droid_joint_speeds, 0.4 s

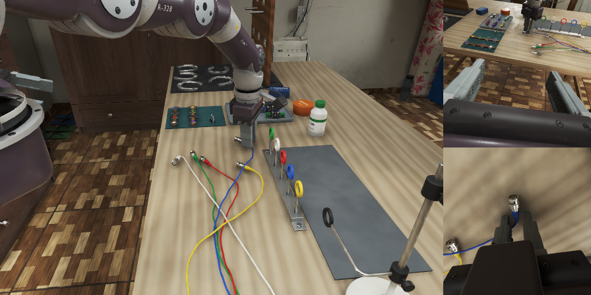R joints -5 94 -5 38 0 49 -96, 632 -141 15, 8 0 -100, 98 19 8, 21. L joints 64 46 41 122 -92 -68 142, 302 211 174, 73 -60 -32, -66 -74 -11, 94. Torso joints 771. Camera 1 -507 423, 70 51 -51, 58 -81 -1

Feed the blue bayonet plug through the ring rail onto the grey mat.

[-0.01, 0.03, -0.02, -0.05, 0.01, 0.05, 0.00, 0.78, 0.00, 0.00, 0.00, 0.00, 0.00, 0.00, 0.00, 0.00, 0.000]
